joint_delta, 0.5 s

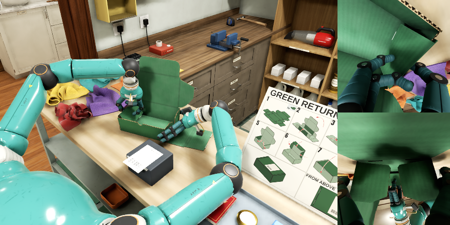R joints 109 49 -56 59 131 -74 -159, 645 -13 894, -11 84 -53, -99 -13 -1, 126, tips 0 -98 129, 12 97 132, -12 98 131. L joints 147 54 -102 78 104 -88 -8, 628 160 917, 16 18 -97, -52 85 7, 9, tips 0 34 140, 12 -6 144, -12 22 97. Torso joints 299. Base. Camera -128 -489 1555, 71 44 -55, 51 -86 -2

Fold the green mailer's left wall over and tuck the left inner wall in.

R503503501503499501509500t500515511i500484510m500501499 L498498499500500502502491t500493499i499503499m500500500 B500500500
